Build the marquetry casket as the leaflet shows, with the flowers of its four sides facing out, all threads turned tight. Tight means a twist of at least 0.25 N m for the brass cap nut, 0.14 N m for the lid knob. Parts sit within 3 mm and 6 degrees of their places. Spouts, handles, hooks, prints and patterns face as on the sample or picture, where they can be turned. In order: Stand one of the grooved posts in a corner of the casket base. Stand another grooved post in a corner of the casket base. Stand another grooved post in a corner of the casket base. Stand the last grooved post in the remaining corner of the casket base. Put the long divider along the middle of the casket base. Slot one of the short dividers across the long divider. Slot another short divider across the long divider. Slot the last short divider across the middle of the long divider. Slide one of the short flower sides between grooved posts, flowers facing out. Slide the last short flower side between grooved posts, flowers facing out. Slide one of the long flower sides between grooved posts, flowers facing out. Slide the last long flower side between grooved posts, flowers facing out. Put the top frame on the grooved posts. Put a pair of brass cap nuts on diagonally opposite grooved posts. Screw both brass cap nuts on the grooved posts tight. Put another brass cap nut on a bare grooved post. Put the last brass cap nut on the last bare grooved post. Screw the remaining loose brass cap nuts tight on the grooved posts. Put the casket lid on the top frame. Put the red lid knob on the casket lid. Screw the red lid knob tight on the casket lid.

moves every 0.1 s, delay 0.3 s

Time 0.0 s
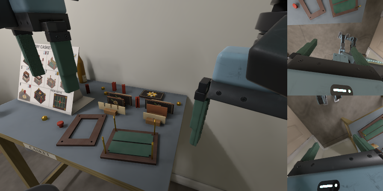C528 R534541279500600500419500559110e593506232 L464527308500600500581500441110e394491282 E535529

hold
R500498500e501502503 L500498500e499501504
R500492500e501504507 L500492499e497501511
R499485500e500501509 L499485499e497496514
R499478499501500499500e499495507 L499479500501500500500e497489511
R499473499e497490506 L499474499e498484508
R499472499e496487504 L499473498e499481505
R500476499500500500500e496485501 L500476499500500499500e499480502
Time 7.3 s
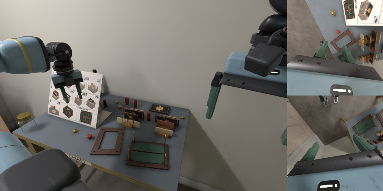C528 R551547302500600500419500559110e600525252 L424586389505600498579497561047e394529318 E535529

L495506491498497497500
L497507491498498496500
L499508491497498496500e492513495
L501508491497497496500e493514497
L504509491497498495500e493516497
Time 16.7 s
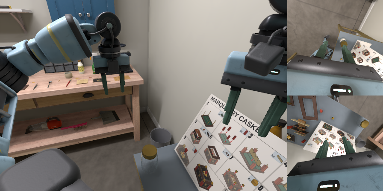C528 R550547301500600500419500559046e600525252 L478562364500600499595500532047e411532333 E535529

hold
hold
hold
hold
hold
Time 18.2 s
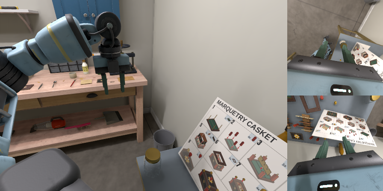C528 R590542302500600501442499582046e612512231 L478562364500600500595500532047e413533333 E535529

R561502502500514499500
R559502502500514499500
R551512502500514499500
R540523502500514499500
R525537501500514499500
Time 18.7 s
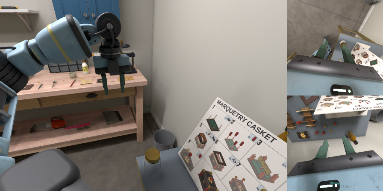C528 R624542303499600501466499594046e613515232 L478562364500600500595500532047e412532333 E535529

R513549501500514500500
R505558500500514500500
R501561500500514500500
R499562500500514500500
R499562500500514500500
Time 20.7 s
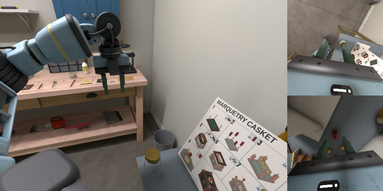C528 R619623303500600500553500585046e627549228 L478561364500600500595500532047e412532333 E535529

R501524500
R500519500
R500511500
hold
R500501500
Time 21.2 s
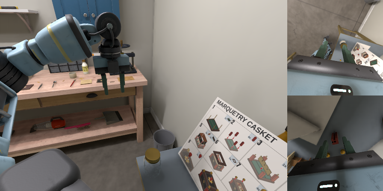C528 R619634303500600500552500585046e626555230 L478562364500600500595500532047e412532333 E535529

R500500500500500500460
R500500500500500501460
R500500500500500501461
hold
hold
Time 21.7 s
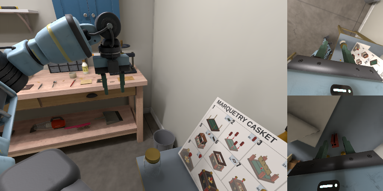C528 R619636303500600500552500586032e626556230 L478562364500600500595500532047e412532333 E535529

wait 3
E491505
E467520
E435540
E405558
E390566
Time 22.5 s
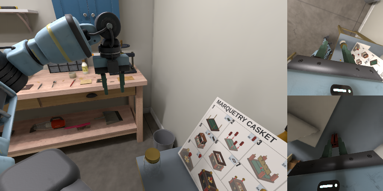C529 R618636305499600500550500586020e626556232 L476561364500600500594500533047e410532332 E534529

E396563
E421547
hold
hold
hold
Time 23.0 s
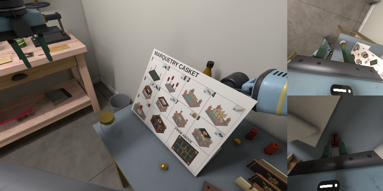C546 R568629352499600500503500600020e609549292 L415555336500600500567500574047e372526277 E506546

hold
hold
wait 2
R500491500
R501481500
R505471501501500500500
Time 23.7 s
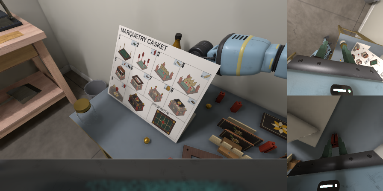C550 R554628359499600500492500600020e602548304 L404554327500600500559500581047e368525263 E500550

R511467500
R525466500
R539467500e523481485
R546467500
R544469500
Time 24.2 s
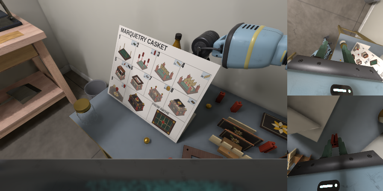C550 R558615359500600501492499600020e608541300 L404554327500600500559500581047e368525263 E500550

R528482499
hold
R500500501
hold
R500499500
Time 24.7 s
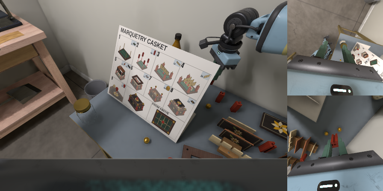C550 R577601359499600500492500600020e617535294 L404554327500600500559500581047e368525263 E500550

B500499495
B500499487
B500498478
B501497470
B501496462
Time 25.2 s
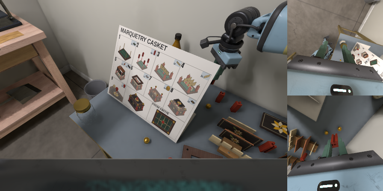C550 R577601359500600500492500600020e618535293 L404554327500600500559500581047e368525264 E500550

B501495453
B501494446
B501494439
B501494434
B502493429
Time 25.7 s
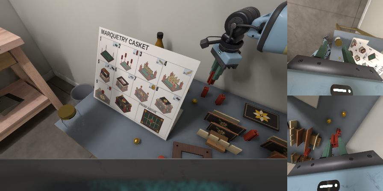C550 R577601359500600500492500600020e619535291 L404554327500600500559500581047e369525266 E500550

B502492425
B502492421
B501492419
B501492417
B502491417
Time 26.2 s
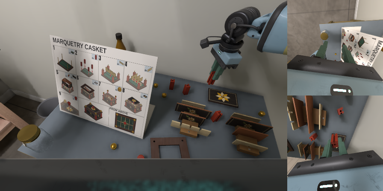C550 R577601359500600500492500600020e620535290 L404554327500600499559500581047e370525267 E500550

B502492419
B501492421
B501492423
B502492426
B502493431
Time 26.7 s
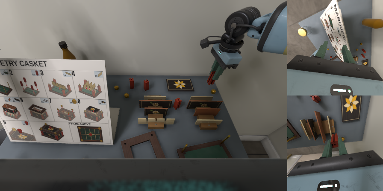C550 R576601359499600500492500600020e619535290 L404554327500600499559501581047e369525267 E500550

B501494437
B501495444
R499500499500500499500 B501495451
B501496458
B501496466
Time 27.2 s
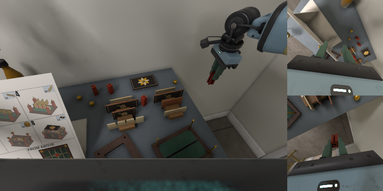C550 R576601359499600500492500600020e618535291 L404554327500600499559501581047e369525266 E500550

B501497475
B500498484
B500500492
hold
hold
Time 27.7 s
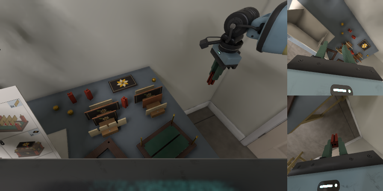C550 R576601359500600500492500600020e617535293 L404554327500600499559501581047e368525263 E500550

hold
hold
hold
hold
hold
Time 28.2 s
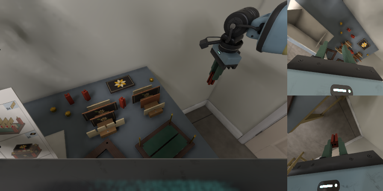C550 R576601359500600500492500600020e617535294 L404554327500600500559500581047e368525263 E500550

hold
Le501494498
Le502488496
Le502486494
Le502487494
Le503486495
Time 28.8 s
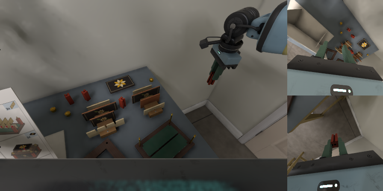C550 R577601359500600500492500600020e617535294 L404554327500600499559500581047e368522262 E500550

Le503485494
Le503486495
Le503488496
L500499500
hold
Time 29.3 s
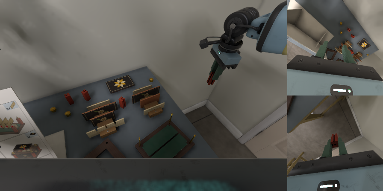C550 R576601359500600500492500600020e617535294 L404554326500600499559501581047e370515259 E500550

hold
hold
hold
R480500483500491500500 L511521510e502508512
R459500467500482500500 L521543521
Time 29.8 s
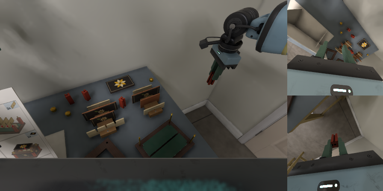C550 R576601359500600500492500600020e617535294 L404554327500600499559501581047e370513259 E500550

R451500461500478500500 L524554525
R451498461500478500500 L524551525501500500500e510514528
R452500459499478500500 L525552525
R452501460499478501500 L524552525
R452503461499478501500e480496512 L524552525
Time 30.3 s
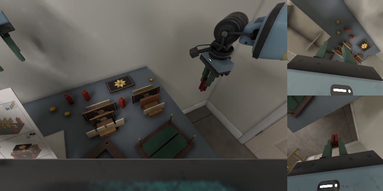C550 R560601346500600501467499595020e616533294 L412571334500600499559501581047e374518269 E500550

R454505463499479500500e476496514 L525552525501500500500
R465505471500484500500e480499511 L525552526
R479506482500491501500e487502507 L524552525
R491504492499496501500 L523547523
L520541520
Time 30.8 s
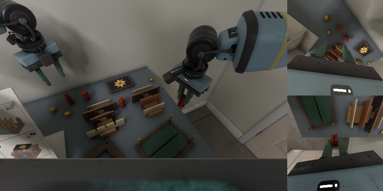C550 R535603325501600500433500574020e605532300 L426599348500600499559501581047e385527287 E500550

R500500500 L512524512
L504508504
L500499501501500500500
hold
L500502500
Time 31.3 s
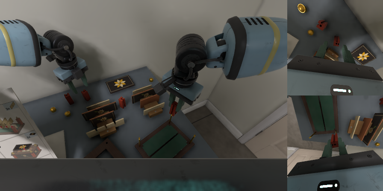C550 R531604322500600499429500570020e604532301 L435619356500600499559501581047e394535297 E500550

R500503502501501500500 L502511501500498500500
R499505503501502500500 L503520501501497500500
R499506502501504500500 L503522501
R499506501500506500500 L501518501500499500460
R500507500500507500500 L500511500500500500460
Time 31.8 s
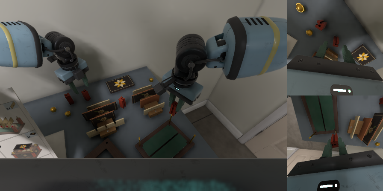C550 R531605323500600500430500571020e604533302 L436622357500600500558500582047e396537298 E500550

R500507500500508500500 L500505500500500500460
L500501500500500500472
R500501500
hold
hold
